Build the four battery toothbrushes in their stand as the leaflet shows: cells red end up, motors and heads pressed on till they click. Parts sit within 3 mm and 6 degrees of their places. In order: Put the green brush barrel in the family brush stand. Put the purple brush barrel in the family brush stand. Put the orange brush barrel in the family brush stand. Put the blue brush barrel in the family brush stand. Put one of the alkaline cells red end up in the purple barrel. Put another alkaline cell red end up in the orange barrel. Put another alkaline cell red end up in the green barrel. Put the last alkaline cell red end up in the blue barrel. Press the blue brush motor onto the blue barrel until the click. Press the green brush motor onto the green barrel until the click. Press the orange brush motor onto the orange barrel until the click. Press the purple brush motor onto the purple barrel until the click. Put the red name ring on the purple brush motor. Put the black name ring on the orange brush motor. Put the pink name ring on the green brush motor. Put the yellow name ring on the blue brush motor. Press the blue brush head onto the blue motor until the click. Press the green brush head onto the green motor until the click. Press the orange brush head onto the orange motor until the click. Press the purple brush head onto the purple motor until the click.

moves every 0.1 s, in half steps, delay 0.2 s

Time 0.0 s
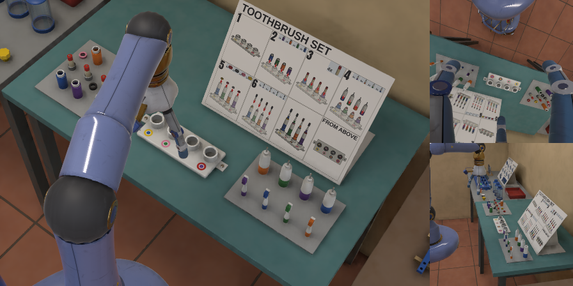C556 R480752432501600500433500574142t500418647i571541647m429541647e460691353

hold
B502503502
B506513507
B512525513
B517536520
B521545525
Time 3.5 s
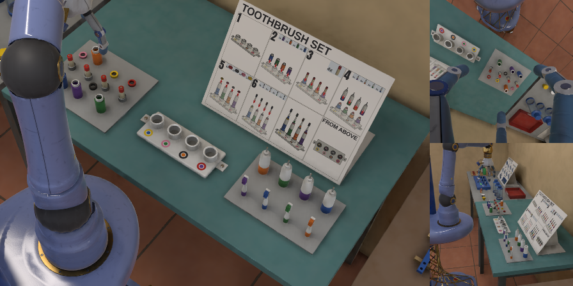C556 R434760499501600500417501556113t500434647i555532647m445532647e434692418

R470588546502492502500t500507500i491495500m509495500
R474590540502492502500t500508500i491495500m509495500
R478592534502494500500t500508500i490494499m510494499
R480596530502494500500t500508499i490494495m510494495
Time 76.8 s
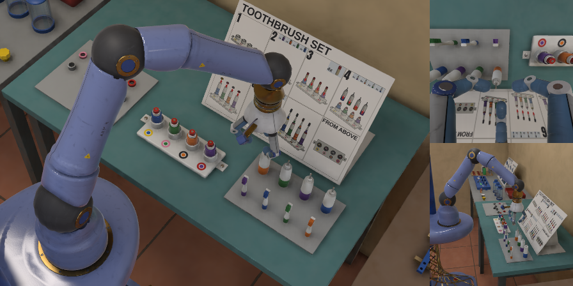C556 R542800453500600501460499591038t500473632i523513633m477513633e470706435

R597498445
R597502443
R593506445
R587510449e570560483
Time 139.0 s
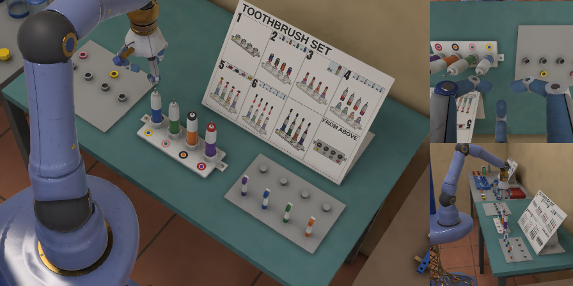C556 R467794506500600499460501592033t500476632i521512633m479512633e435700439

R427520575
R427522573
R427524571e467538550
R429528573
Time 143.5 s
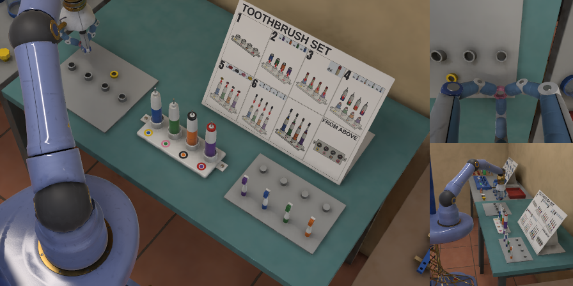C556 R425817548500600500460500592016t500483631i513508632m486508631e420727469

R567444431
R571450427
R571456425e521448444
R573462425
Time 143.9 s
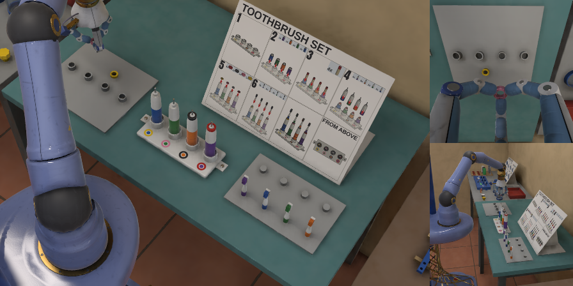C556 R438804534500600501460499592016t500483631i513508632m486508631e426712457

R575466423
R577470421
R575474421t500507496i490492492
R575476421
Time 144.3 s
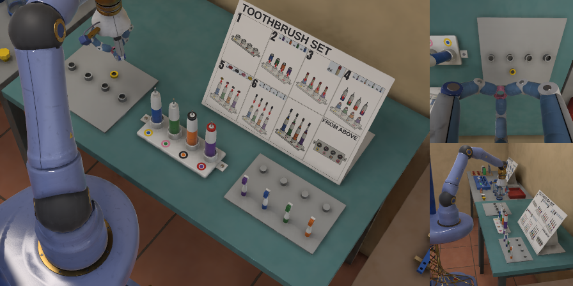C556 R453796518500600501460499592016t500483631i513508632m486508631e432703444

R575478421
R577482421
R577488419
R575492421
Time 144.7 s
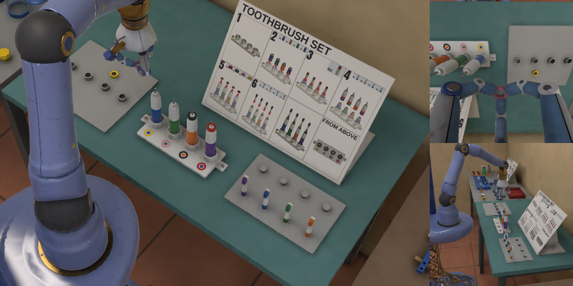C556 R469791501500600501460499592016t500483632i513507632m486508631e437697432

R563500433
R549508447
R530516468
R514520486
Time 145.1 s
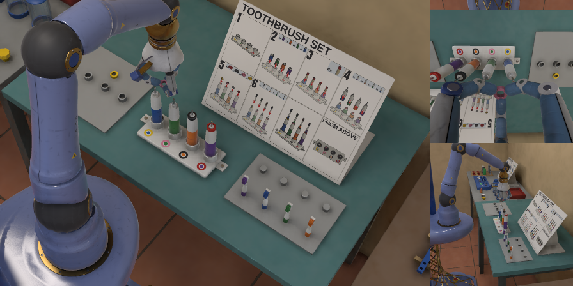C556 R484790486500600500460500592016t500483632i513507632m486508631e441695426

R504516498
hold
hold
hold
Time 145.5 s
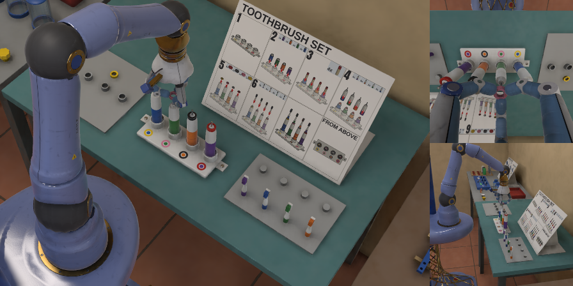C556 R487794483500600500460500592016t500483632i513507632m486508631e442695427

R498508500e494502506
R498518500e494504512
R500524500
R502524500
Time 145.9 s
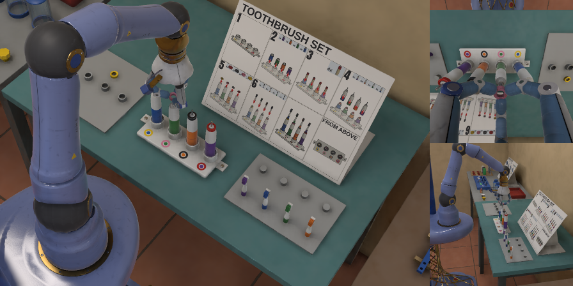C556 R486796483500600500460500592016t500483632i513507632m486508631e441695428

R500522500
R500518500t500506497i492494494m508495495
R500514500t500502499i497498498m503498498
R500512500t500499500i501500500m499500500
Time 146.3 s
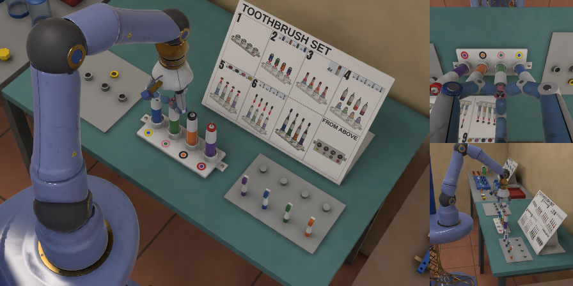C556 R486800483500600499460500592016t500483632i513507632m486508631e441696431

R500508500t500499500i501501500m499501500
Rt500498500i502501500m498501500
Rt500498500i502501500m498501500
Rt500494500i506504500m495503500
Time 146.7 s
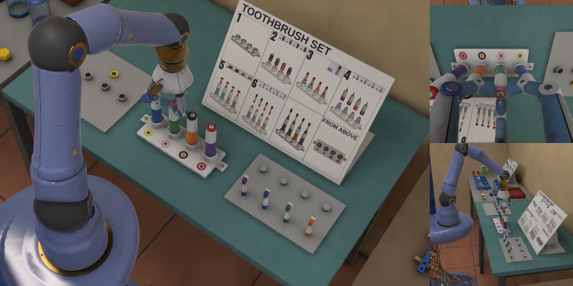C556 R486802483500600500460500592020t500481632i515508632m484509632e442697431

Rt500495500
Rt500497500
R500496500m498502501
R500482500m499501501
R500464500
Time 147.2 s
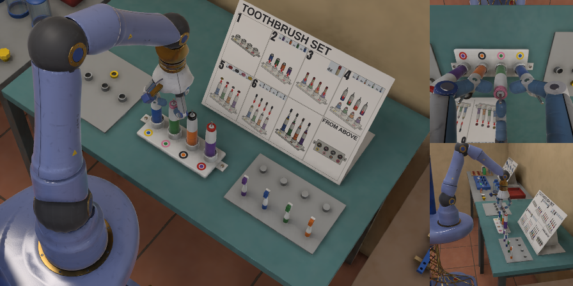C556 R486802483500600500460500592031t500476632i520512632m480511632e442697431

R498454502
R494456506
R480468524i501500501
R462482544
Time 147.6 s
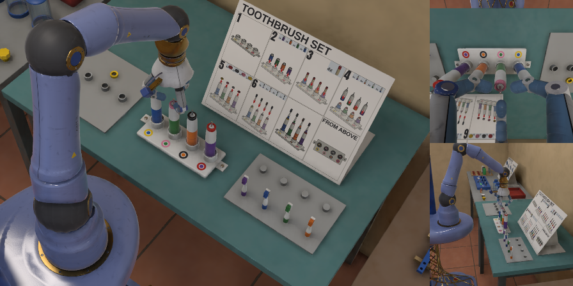C556 R486794484500600500460500592032t500476632i521512632m479512633e441695427

R445496567
R435508579
R431518585
R431524583e473526558
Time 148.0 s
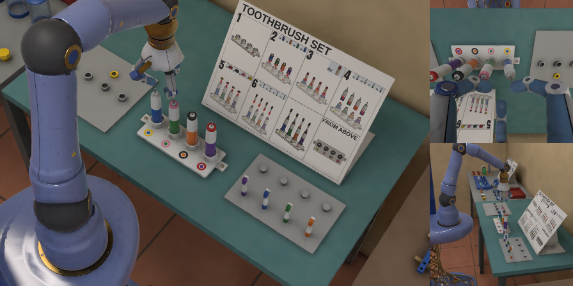C556 R477791495500600499460501592033t500476632i521512633m479512633e438697433

R431528583
R431534583
R435542581
R437550577
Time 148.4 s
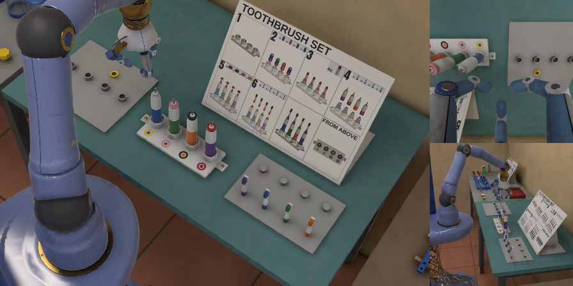C556 R462796512500600499460501592033t500476632i521512633m479512633e433704446

R443560571
R449570563
R460580546
R476582528
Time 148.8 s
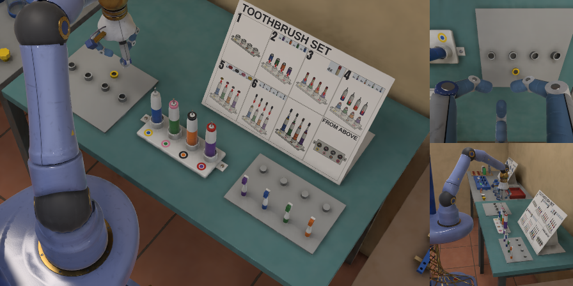C556 R449808528500600499460501592033t500476632i521512633m479512633e428714459

R490570514e490534530
R500550504
R502528498
hold
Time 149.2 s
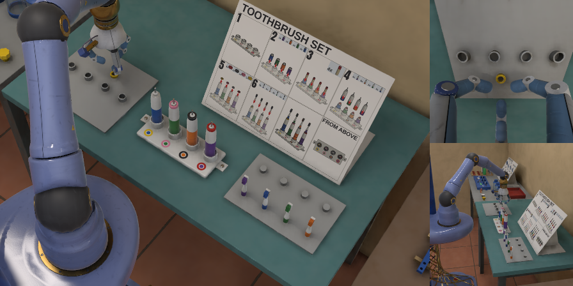C556 R444824534500600499460501592033t500476632i521512633m479512633e426722466

hold
hold
R502514500
R502528500t500503501i497499500m503499500
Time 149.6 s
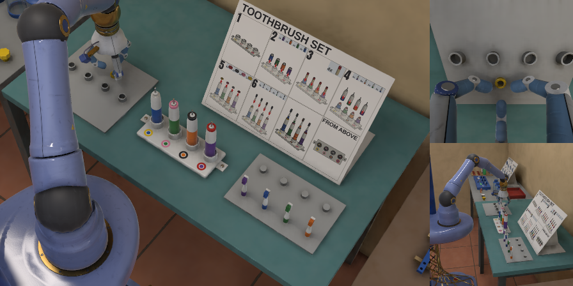C556 R444826534500600500460500592033t500476632i521512633m479512633e426722466

R502534500t500505501i495497500m504497500
R502530498m504497500
R500518498t500504500i495497500m504497500
Rt500504500i495497500m505498500
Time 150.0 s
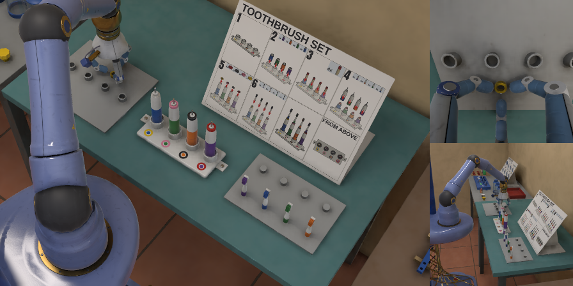C556 R445832534500600500460500592026t500479633i518511633m482510633e427725469

Ri495497500m505498500
Rt500499499i499500499m501500499
R500502500t500502497i495497496m505497496
Rt500506495i491495493m509495493
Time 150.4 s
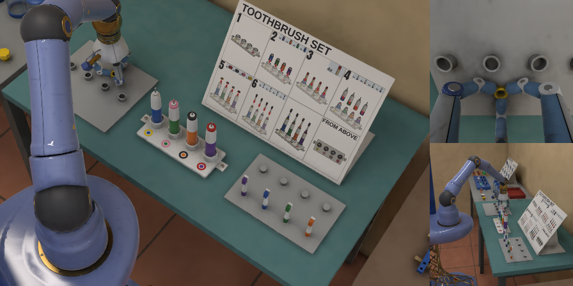C556 R445833534500600500460500592018t500482633i514508634m485508633e427725469

Rt500509494i488493491m512493491
Rt500508495m511494492
Rt500508496i489494493
R500498500
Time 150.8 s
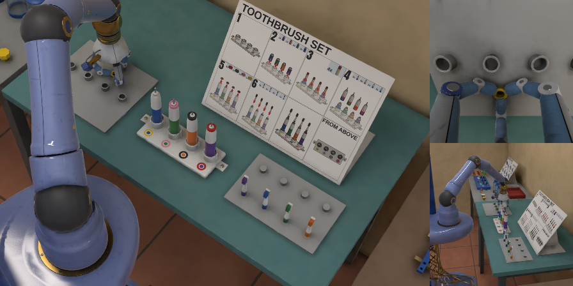C556 R445833534500600500460500592016t500483631i513507631m486508632e427726469

R500490500
R500480500
R500468500
R500464500
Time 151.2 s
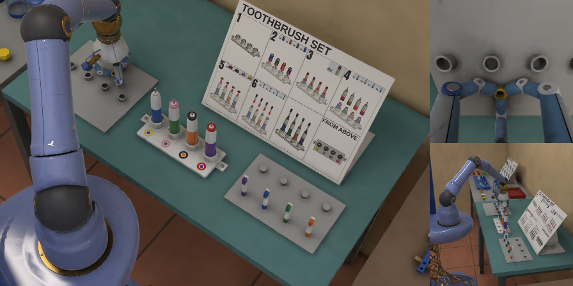C556 R445832534500600500460500592016t500483632i513507632m486508632e427725468

R500474500
hold
hold
hold
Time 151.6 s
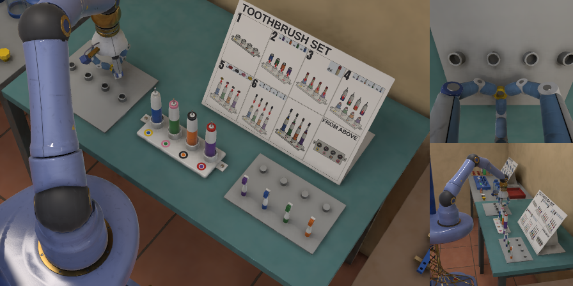C556 R445826534500600500460500592016t500483632i513507632m486508632e427722466

R502482498
R504462496
R512438484
R522420470
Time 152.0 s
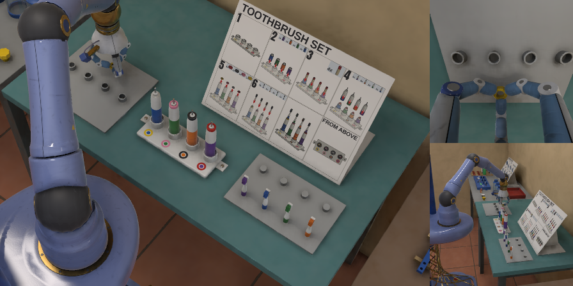C556 R445822533500600500460500592016t500483632i513507632m486508632e427720465

R534416454
R541422444e509450442
R547430434
R551438427
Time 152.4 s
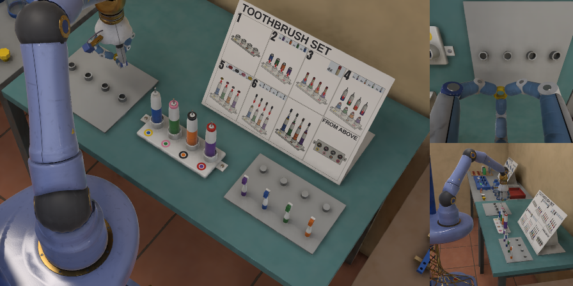C556 R452806524500600501460499592016t500483632i513507632m486508632e429709454

R557448423m511493492
R559456419
R559464417
R559470417
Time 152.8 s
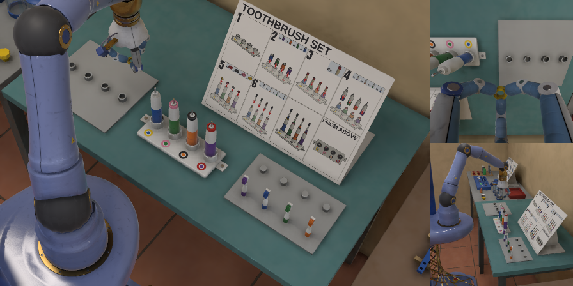C556 R463794508500600501460499592016t500483632i513507632m486507632e434700439

R551484429
R539500446
R524514470
R512520486
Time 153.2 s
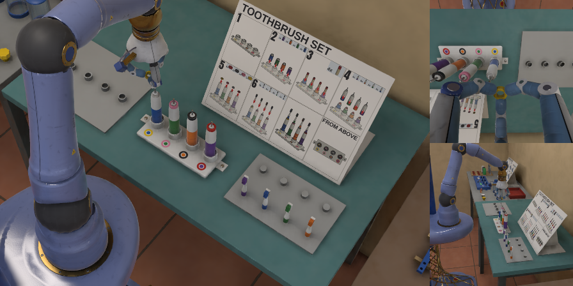C556 R474791493500600501460499592016t500483632i513507632m486507632e438695428

R504514496
hold
R500500500
hold
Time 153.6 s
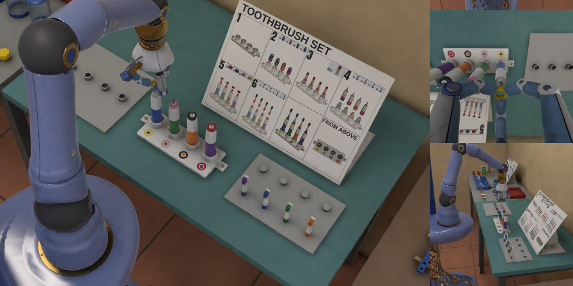C556 R475793492500600500460500592016t500483632i513507632m486507632e438696429

R500502500
R500510500
R500520500
R500524500
R500526500
R498522500
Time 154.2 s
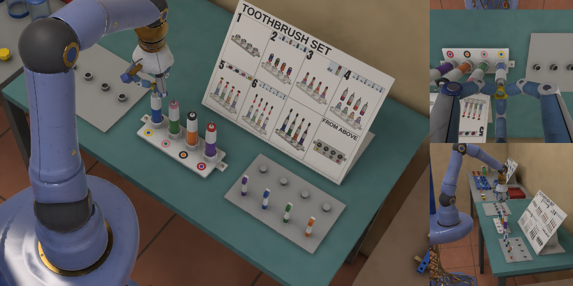C556 R475796492500600500460500592016t500483632i513507632m486507632e439696431

R498518500t500506496i492495495m509494494
R500514500t500502499i497498498m503498498
R500512500t500499500i500501500m499500500
R500508500t500499500i501501500m499501500
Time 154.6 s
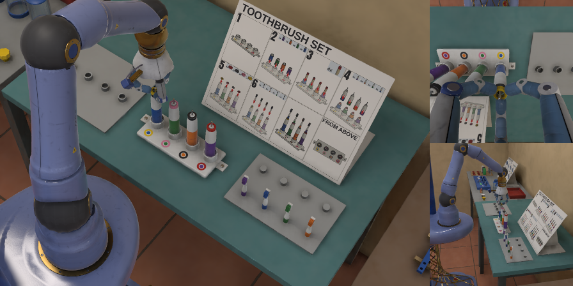C556 R475801492500600500460500592016t500483632i513507632m486507632e439697433

Rt500498500i502501500m499501500
Rt500497500i502501500m498501500
Rt500494500i506504500m495503500
Rm495503500
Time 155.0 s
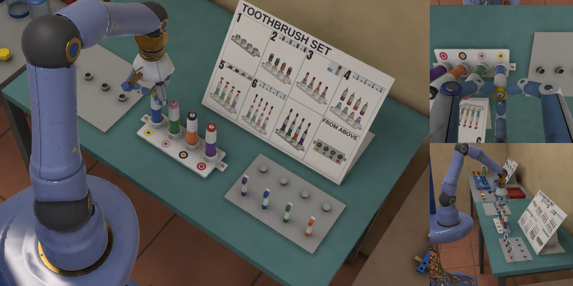C556 R475802492500600500460500592020t500481632i515508632m484508632e439697433

hold
R500496500i502501501m499502501
R500482500
R502466500t500500501
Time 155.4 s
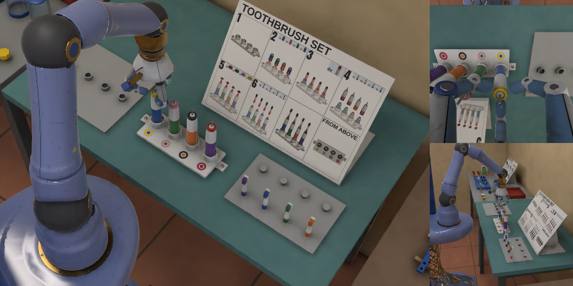C556 R475802492500600500460500592032t500475632i520512632m479511632e439697433

R504458496i501500500
R510460490t500503500i498499500m502499500
R530472472t500503499i497498498m503498498
R554482453t500502500i498499500m502499500
